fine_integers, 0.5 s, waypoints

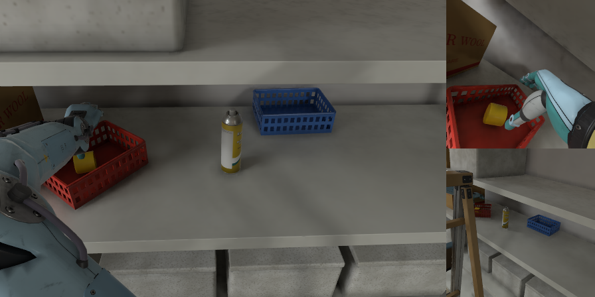R 609 -761 136, 13 -49 -86, 4 -86 50, 96, tips 15 -11 123, 21 100 126, 4 101 125, -13 102 122, -27 99 105. Camera 293 -22 617, -5 -81 -59, -100 5 1
60946,-76111,13564,26143,1034,1519,9600,1522,-1103,12340,2129,10046,12576,401,10120,12531,-1274,10211,12198,-2719,9941,10492

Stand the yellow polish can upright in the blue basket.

54599,-76933,15542,22538,-5269,5473,9539,1519,-908,12447,2129,10177,12527,405,10180,12530,-1269,10237,12190,-2775,10209,10389
